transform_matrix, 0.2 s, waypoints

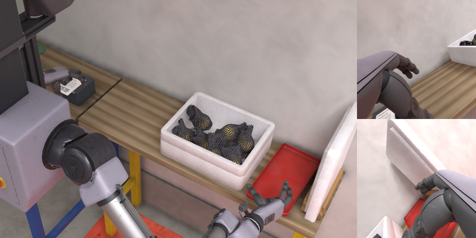R 500 -525 149, 85 51 -12, 52 -85 7, 96, tips 15 -12 123, 26 105 125, 5 106 125, -11 40 66, -27 38 59. L 479 240 193, 34 -33 -88, -88 21 -42, 82, tips 15 2 124, 25 -95 126, 5 -95 125, -11 -40 66, -27 -38 59. Base. Camera -519 -776 1376, 63 36 -69, 53 -85 3
right matrix: 0.068 0.522 0.850 0.500 0.125 -0.850 0.512 -0.525 0.990 0.071 -0.123 0.149; gripper: 0.096; thumb: 0.015 -0.012 0.123; index: 0.026 0.105 0.125; middle: 0.005 0.106 0.125; ring: -0.011 0.040 0.066; little: -0.027 0.038 0.059
left matrix: -0.321 -0.883 0.343 0.479 -0.922 0.209 -0.326 0.240 0.216 -0.421 -0.881 0.193; gripper: 0.082; thumb: 0.015 0.002 0.124; index: 0.025 -0.095 0.126; middle: 0.005 -0.095 0.125; ring: -0.011 -0.040 0.066; little: -0.027 -0.038 0.059
base: 0.000 0.000 0.000

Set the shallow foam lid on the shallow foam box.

right matrix: 0.031 0.379 0.925 0.489 0.071 -0.924 0.376 -0.577 0.997 0.054 -0.055 0.156; thumb: 0.015 -0.012 0.124; index: 0.026 0.106 0.125; ring: -0.012 0.040 0.066
left matrix: -0.321 -0.883 0.343 0.479 -0.922 0.209 -0.325 0.241 0.215 -0.421 -0.881 0.193; index: 0.025 -0.095 0.125
